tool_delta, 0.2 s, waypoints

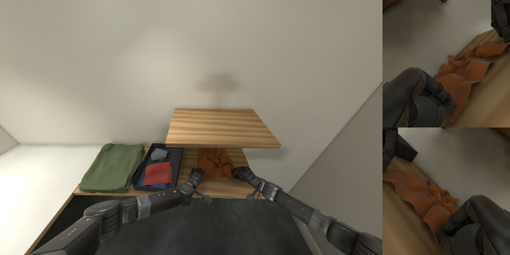R 265 693 463, -24 87 44, -41 -50 76, 0, tips 14 45 123, 22 51 126, 4 49 125, -13 47 122, -28 49 109. L 67 693 454, 21 87 45, -38 49 -78, 0, tips 15 -46 123, 22 -54 126, 4 -49 126, -12 -47 121, -28 -49 109. Base. Head 0 35. Camera 708, 0 58 81, 100 0 0

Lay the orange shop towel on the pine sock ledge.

R507482494501501499500t503507497i499492497m501497499r500500500l500500500 L500518493499500500501t501492497i499508497m500504498r500500500l500500500 B500500500
